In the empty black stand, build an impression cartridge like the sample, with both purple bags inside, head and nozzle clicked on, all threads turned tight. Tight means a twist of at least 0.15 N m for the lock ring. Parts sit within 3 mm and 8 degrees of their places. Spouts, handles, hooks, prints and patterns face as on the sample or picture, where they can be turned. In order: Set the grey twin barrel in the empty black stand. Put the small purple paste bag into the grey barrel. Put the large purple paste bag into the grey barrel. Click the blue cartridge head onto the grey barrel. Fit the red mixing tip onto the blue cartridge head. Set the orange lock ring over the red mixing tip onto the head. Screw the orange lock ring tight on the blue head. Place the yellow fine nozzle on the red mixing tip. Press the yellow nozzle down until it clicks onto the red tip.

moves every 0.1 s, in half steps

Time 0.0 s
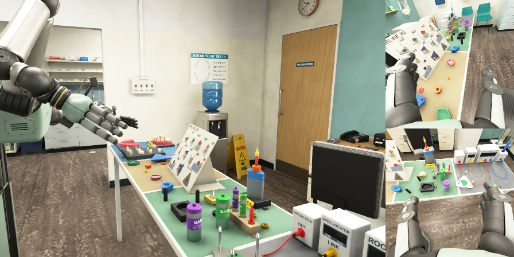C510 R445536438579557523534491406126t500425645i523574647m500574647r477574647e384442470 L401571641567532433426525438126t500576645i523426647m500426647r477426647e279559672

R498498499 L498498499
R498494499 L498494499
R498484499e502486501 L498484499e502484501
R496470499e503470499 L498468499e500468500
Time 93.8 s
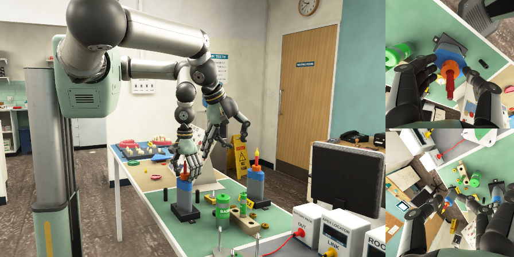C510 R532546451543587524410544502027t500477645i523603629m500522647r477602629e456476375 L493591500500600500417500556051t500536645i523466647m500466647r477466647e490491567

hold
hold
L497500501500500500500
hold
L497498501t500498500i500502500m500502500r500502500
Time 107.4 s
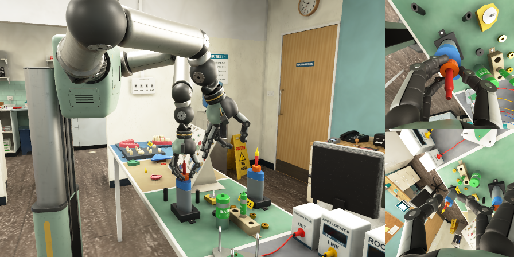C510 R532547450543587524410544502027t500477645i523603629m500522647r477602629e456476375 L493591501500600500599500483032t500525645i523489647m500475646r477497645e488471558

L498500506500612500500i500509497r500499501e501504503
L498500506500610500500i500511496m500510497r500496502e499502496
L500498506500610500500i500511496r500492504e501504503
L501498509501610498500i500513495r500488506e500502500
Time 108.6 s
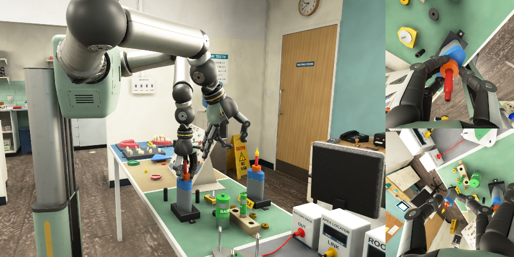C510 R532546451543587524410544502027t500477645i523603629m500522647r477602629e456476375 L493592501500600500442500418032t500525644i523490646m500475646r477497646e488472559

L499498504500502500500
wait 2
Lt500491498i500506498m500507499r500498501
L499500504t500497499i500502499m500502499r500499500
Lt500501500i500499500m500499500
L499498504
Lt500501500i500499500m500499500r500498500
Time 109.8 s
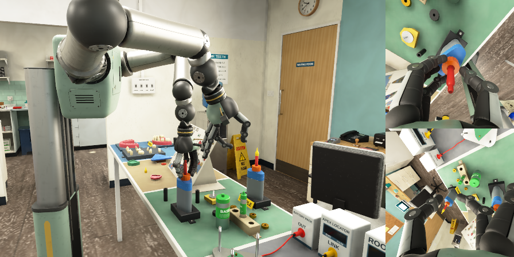C510 R532546451543587524410544502027t500477645i523603629m500522647r477602629e456476375 L493588501500600500442500419041t500530645i523485647m500471646r477493645e488469560

L497434503t500514500i500479500m500488501r500474501
L496436501t500510500m500490500r500478501
L497450501t500504500m500495500
L497472501i500497500m500499500
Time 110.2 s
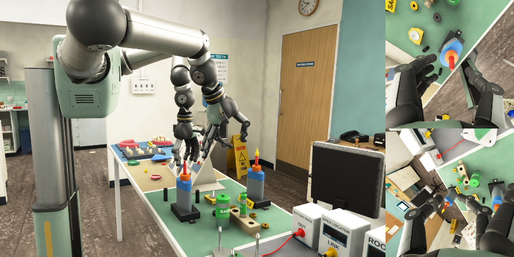C510 R532546451543587524410544502027t500477645i523603629m500522647r477602629e456476375 L493575502500600500442500419064t500541645i523465647m500460646r477467647e486460563

Lt500498500m500501500
L497498501t500497500m500502500
Lt500496500m500503500
Lt500497500i500499500
Lt500504502i500491501m500497502r500491501
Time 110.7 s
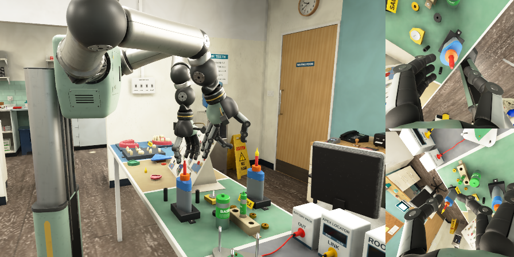C510 R532546451543587524410544502027t500477645i523603629m500522647r477602629e456476375 L493574501500600500442500419059t500538645i523465647m500462647r477465647e485460563

Lt500517504i500471501m500484503r500471501
Lt500527503i500446491m500472502r500446491
Lt500530499i500451488m500470498r500451488
Li500467486m500479497r500467486
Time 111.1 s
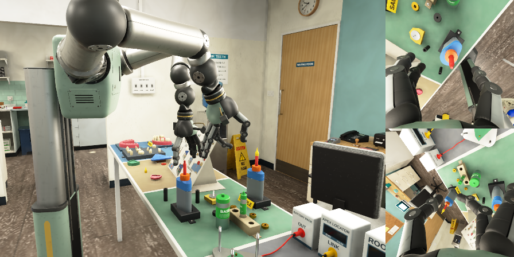C510 R532546451543587524410544502027t500477645i523603629m500522647r477602629e456476375 L493574501500600500442500419106t500561649i523417643m500437649r477418643e485460563

Lt500515496i500483489r500483489
Li500488491r500488491
Lr500492494
L495500507t500498499m500501499
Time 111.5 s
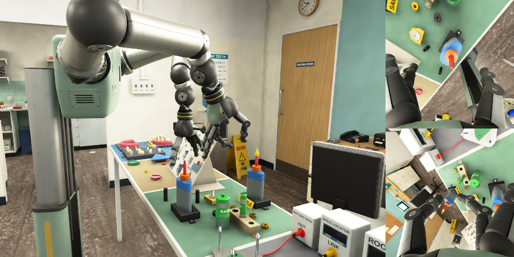C510 R532546451543587524410544502027t500477645i523603629m500522647r477602629e456476375 L493574501500600500442500419126t500574645i523398630m500427647r477398630e485460563

L488506528501498498500t500493500m500505500r500499499
L480514552499494497500t500490500m500508500
L469524576499482497500t500489500m500509500
L461532594497470497500t500491500m500510500
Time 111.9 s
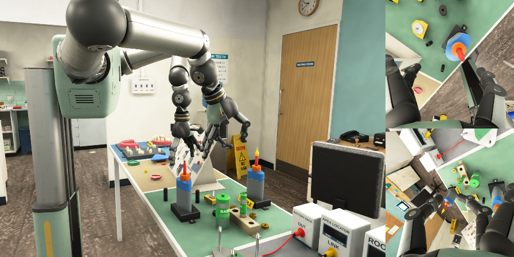C510 R532546450543587524410544502027t500477645i523603629m500522647r477602629e456476375 L490577511501600500447500415112t500565645i523397629m500435647r477399630e486461571

L457534597497456497500t500493500m500510500
L454534596497446497500t500495500m500511500
L454532594497442497500t500495500m500511500e490524581
L452532593497442497500t500494499m500511499e486524582
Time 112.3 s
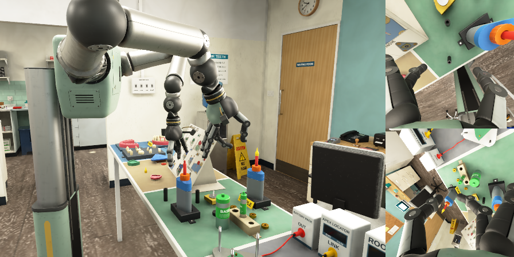C510 R532546451543587524410544502027t500477645i523603629m500522647r477602629e456476375 L481585532504600498482499402092t500557646i523397629m500448647r477399631e485466590

L452530593497442497500t500493499m500511499e479544596
L452532595496442499500t500493500m500511500e466574615
L452532595498442499500t500492500m500511500e454580619
L452530593498442499500t500492500m500512500e437582618
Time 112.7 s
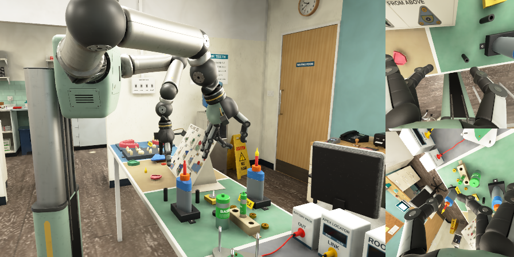C510 R532546451543587524410544502027t500477645i523603629m500522647r477602629e456476375 L471592552506600498525497403072t500550645i523397629m500460647r477399631e478479614

L450530593498442499500t500491500m500511500e416578619
Re503500503 L450530593500442500500t500491500m500505500e402566610
L451526591500442500500t500491500m500504500e386554602
L452526589500444500500t500491500e377536590
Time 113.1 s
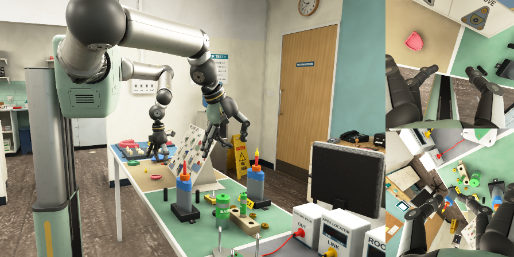C510 R532546451543587524410544502027t500477645i523603629m500522647r477602629e456476375 L460599572506600500564496423054t500541645i523397629m500469646r477399631e457494638

L448530594499442502500t500490500e358528584
L450528593499442502500t500498499m500505499r500499499e355514568
L448528594499440504500t500494499i500503502m500511498r500501500
L449524592499442504500t500498500i500501500m500500501r500498498
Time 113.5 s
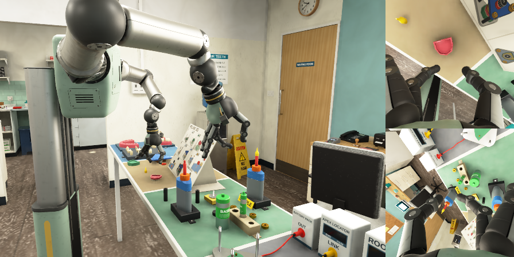C510 R532546451543587524410544502027t500477645i523603629m500522647r477602629e456476375 L449605593504600502591497458042t500534645i523398630m500475646r477400632e425497653

L450524588497444503500t500497500m500501500
L449526590497442503500t500498500i500498498m500494501r500497498
L447526592497450503500t500498500r500496496
L448528588497460501500i500499500r500497497
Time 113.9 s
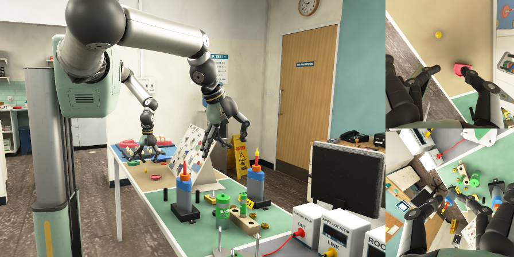C510 R532546451543587524410544502027t500477645i523603629m500522647r477602629e456476375 L438611613501600500600499498041t500531645i523398629m500473646r477399631e397493656

L457526570499474502500m500499500r500498498
L468524550500488500500
L485514524
L495504507
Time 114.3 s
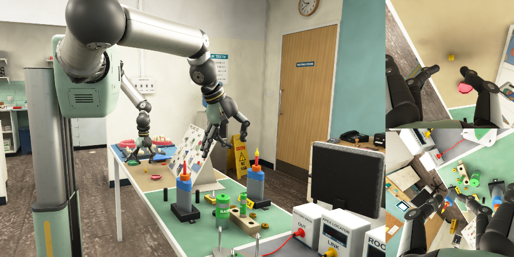C510 R532546451543587524410544502027t500477645i523603629m500522647r477602629e457475375 L431616624500600500599500510041t500530645i523397629m500472646r477398629e386491655

hold
hold
hold
hold
L499498497
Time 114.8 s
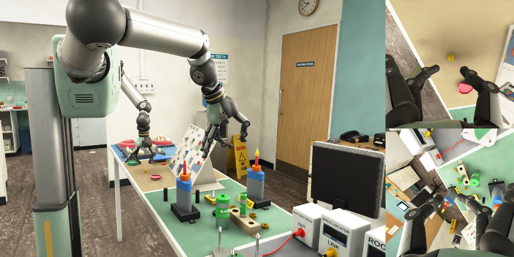C510 R532546451543587524410544502027t500477645i523603629m500522647r477602629e456476375 L431616624501600500599500510041t500530645i523397629m500472646r477398629e386491655

L499498496
hold
L499500497
hold
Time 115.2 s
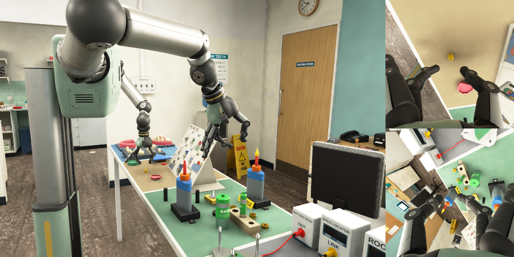C510 R532546451543587524410544502027t500477645i523603629m500522647r477602629e456476375 L431616624501600500599500510041t500530645i523397629m500472646r477398629e387491655

hold
L499522504t500497500m500503500
L497544508t500495500m500505500
L498552506
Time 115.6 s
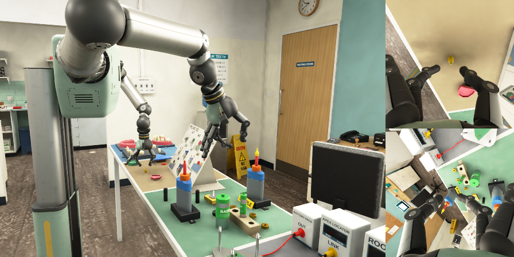C510 R532546451543587524410544502027t500477645i523603629m500522647r477602629e456476375 L431621624500600500599500510037t500528645i523397629m500474646r477398629e391492655

L499548504t500495500m500505500
L499534502t500495500m500505500
L498522499t500495500
Lt500495500m500505500
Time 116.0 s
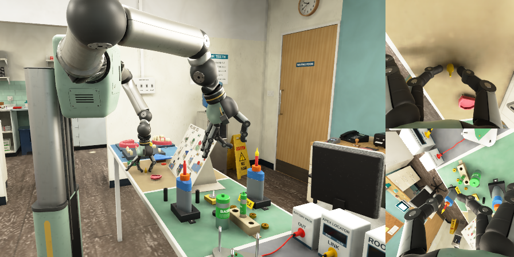C510 R532546451543587524410544502027t500477645i523603629m500522647r477602629e456476375 L432629625500600500599500510026t500523645i523397629m500479646r477397629e398495656

Lt500496500m500504500
Lt500496500m500504500
L500500500t500496500m500504500
Lt500496500m500504500
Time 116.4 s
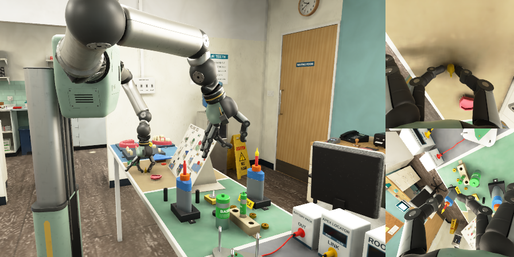C510 R532546451543587524410544502027t500477645i523603629m500522647r477602629e456476375 L431629625501600500599499510017t500519645i523397629m500484646r477397629e398495656

Lt500496500m500504500
Lt500496500m500504500
Lt500498500m500501500
Lt500497499m500505498r500501501
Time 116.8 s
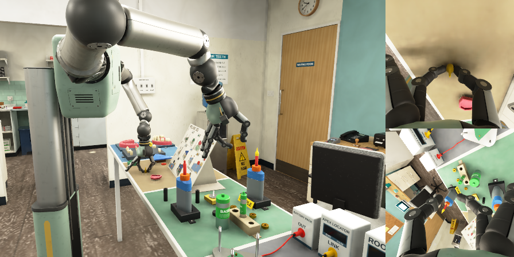C510 R532546451543587524410544502027t500477645i523603629m500522647r477602629e456476375 L431629625501600500599499510012t500516645i523397629m500486647r477397629e398495656

Lt500494498i500503503m500510496r500506505
Lt500491496i500507506m500514494
Li500508506r500506505
Lt500491497i500507506m500513495r500506505
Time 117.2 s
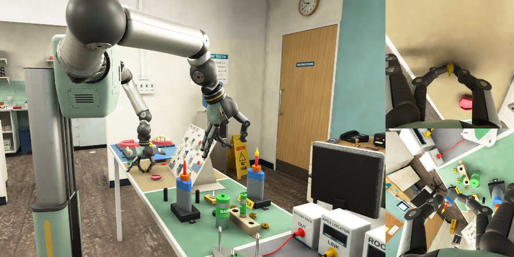C510 R532546451543587524410544502027t500477645i523603629m500522647r477602629e456476375 L431629625501600500599499510010t500515644i523403634m500488646r477403634e398496656

Li500506505r500506505
Li500507504r500507505
L499498497r500506504
L508480488
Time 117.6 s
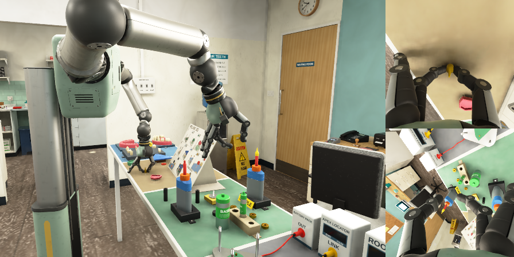C510 R532546451543587524410544502027t500477645i523603629m500522647r477602629e456476375 L431629625501600500599499510010t500515645i523413641m500487646r477410639e398495656

L522460474i500498499r500504502
L539454450503500497500m500514494r500504502
L552456431508500494500r500504502
L560456419510502491500r500505502
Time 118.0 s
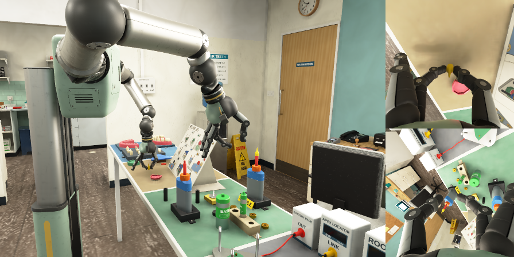C510 R532546451543587524410544502027t500477645i523603629m500522647r477602629e456475375 L439620615503600503599497510010t500515645i523412641m500487646r477415642e403496656

L558460419509504486500e575528492
L555462415506506483500r500505502
L551462416504506482500
L551460416502506482500
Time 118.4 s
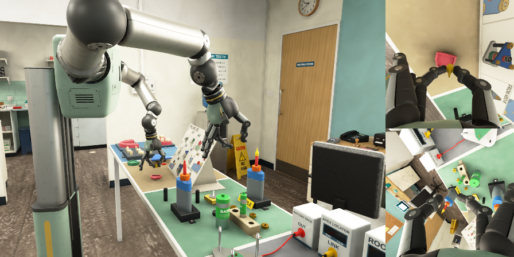C510 R532546451543587524410544502027t500477645i523603629m500522647r477602629e456476375 L453612597514599507599485506010t500515645i523412640m500487646r477420644e419502654

L551462416500508483500
L549462415496508486500
L549460413493508489500
L547460415491506495500e614492442
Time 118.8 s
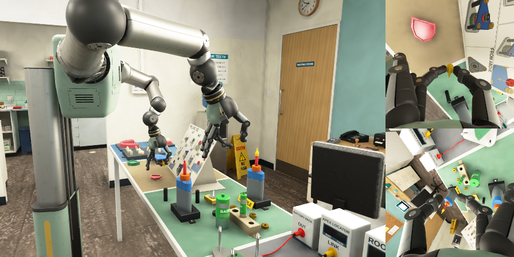C510 R532546451543587524410544502027t500477645i523603629m500522647r477602629e456476375 L464603579525597504597475500010t500515645i523412640m500487646r477421644e441507646

L545460414492506499500e615480437
L544458412494508500500e605480429
L541458413493508502500e591472428
L540456410492508504500e591448417
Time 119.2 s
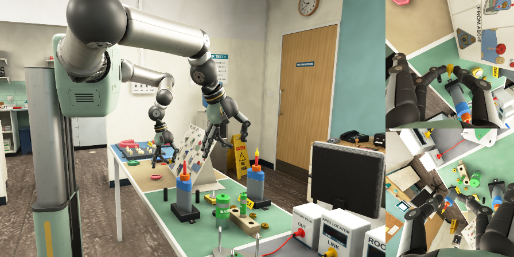C510 R532546451543587524410544502027t500477645i523603629m500522647r477602629e456475375 L475595559526597497597474497010t500515645i523412640m500487646r477421644e464502630

L537458413495508507500e581442414
L536456411499506510500e576432406
Re504500501 L534456410500506513500e561432405
L534456410501508515500e549440403
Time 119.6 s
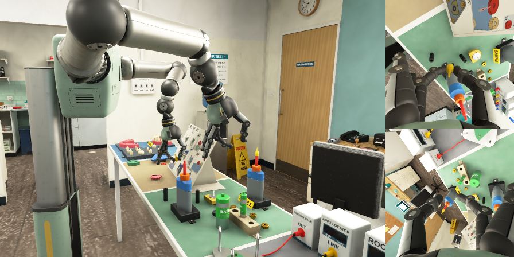C510 R532546451543587524410544502027t500477645i523603629m500522647r477602629e456476375 L483585539519598494598481492010t500515645i523411640m500487646r477421644e480488610

Re504498501 L532456409505508517500e540436399
L528454408505506517500e532442397
L525454405505506517500e524454396
L520458407505506515500e514452393
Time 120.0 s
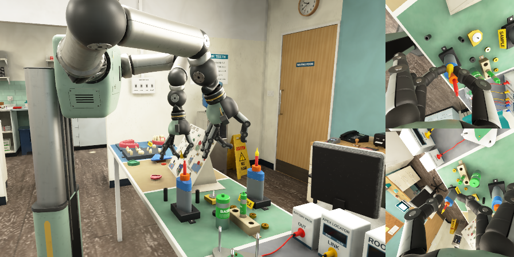C510 R532547451543587524410544502027t500477645i523603629m500522647r477602629e456476375 L490576519506600497599494487010t500515645i523411640m500487646r477421644e488475588

L517458409505506510500e506454392
L512470424504504506500
L505486444
L502494471
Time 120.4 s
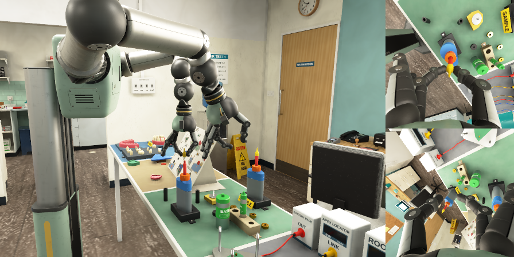C510 R532547450543587524410544502027t500477645i523603629m500522647r477602629e456476375 L493570502500600500599500484010t500515645i523411640m500487646r477421644e488469569

hold
hold
hold
hold
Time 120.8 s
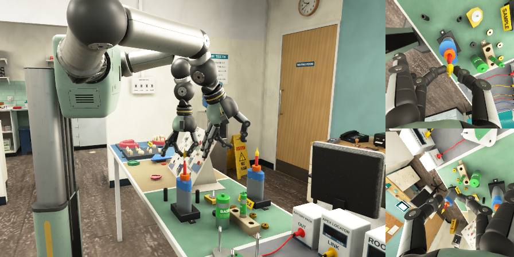C510 R532546451543587524410544502027t500477645i523603629m500522647r477602629e456475375 L493570501500600500599500484010t500515645i523411640m500487646r477421644e488469568

hold
hold
L496498505
hold
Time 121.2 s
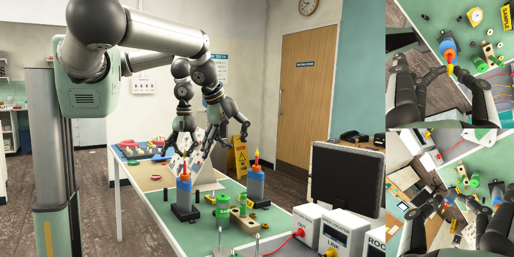C510 R532546450543587524410544502027t500477645i523603629m500522647r477602629e456476375 L493570500500600500599500484010t500515645i523411640m500487646r477421644e488469568

hold
hold
hold
L499510497500500506500
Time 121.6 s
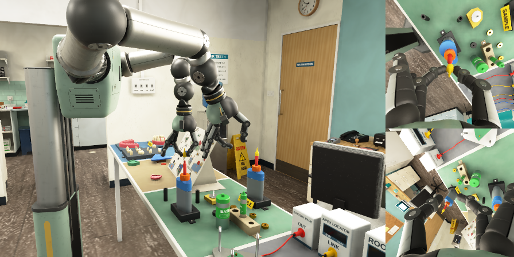C510 R532546451543587524410544502027t500477645i523603629m500522647r477602629e456475375 L493570501500600500599500484010t500515645i523411640m500487646r477421644e488469568

L499518496500500511500
L498518499501500509500
L497512501
hold
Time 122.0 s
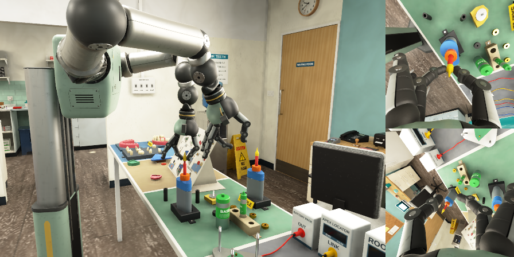C510 R532547451543587524410544502027t500477645i523603629m500522647r477602629e456475375 L493573500494600500599506484010t500515645i523411640m500487646r477421644e489472567

hold
hold
hold
Lt500494497m500510496r500501501
Lt500498499m500504499r500501500
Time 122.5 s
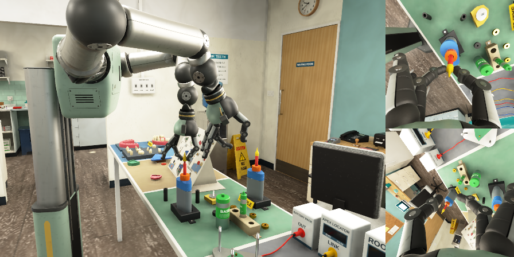C510 R532546451543587524410544502027t500477645i523603629m500522647r477602629e456475375 L493573500495600500599505484010t500515644i523411640m500487646r477421645e489472567

Lt500501500m500499500r500500499
Lr500499500
Lt500501500m500499500r500499500
Lt500501500
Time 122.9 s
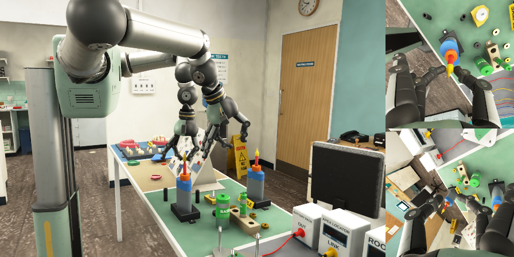C510 R532546451543587524410544502027t500477645i523603629m500522647r477602629e456475375 L493573500495600500599505484013t500516645i523411640m500485647r477421644e489472567

Lt500503500m500497500
Lt500506500i500495497m500494500r500492496
Lt500505500i500494496m500495500r500486492
L497500501i500489491r500484490
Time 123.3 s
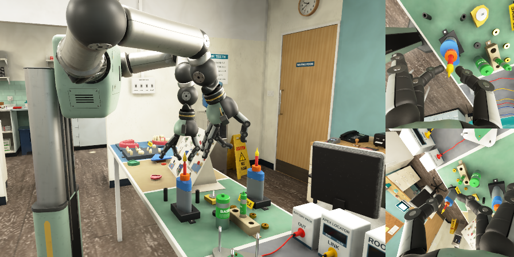C510 R532546451543587524410544502027t500477645i523603629m500522647r477602629e456475375 L493573500495600500599505484023t500521645i523408638m500481647r477412640e489472567

Li500491493r500487491
Li500492493r500489492
Li500495496
L497498503r500496496
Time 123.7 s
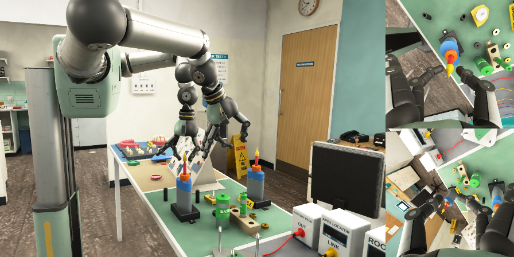C510 R532546451543587524410544502027t500477645i523603629m500522647r477602629e456475375 L493574500495600500599505484024t500522645i523400632m500480647r477398630e489473567

Li500496497
Li500498498r500499499
Lr500496496
Li500498498r500496496
L497498503r500496496
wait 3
L497500501t500504500m500496500
